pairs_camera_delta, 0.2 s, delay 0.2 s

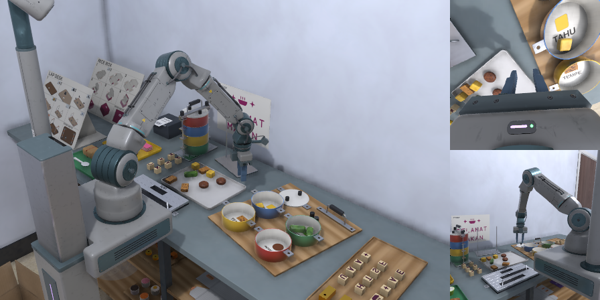R 66 99 1886, 0 88 48, 26 46 -85, 34. Base. Camera 1091, 1 -88 -47

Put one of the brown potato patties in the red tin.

position x=-60 y=-28 z=+80 rotation rx=-0.1 ry=-0.6 rz=-0.3 | base forward=+0 left=+0 turn_left=+0.0
